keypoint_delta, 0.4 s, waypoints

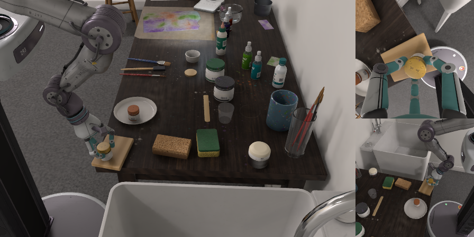R -225 761 743, 40 92 -2, -86 36 -35, 33, tips 0 -22 123, 21 12 123, -20 12 123. Camera 1558, -1 66 75, 100 1 0

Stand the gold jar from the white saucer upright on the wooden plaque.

R500500501497503497504499500i499499500m500500500
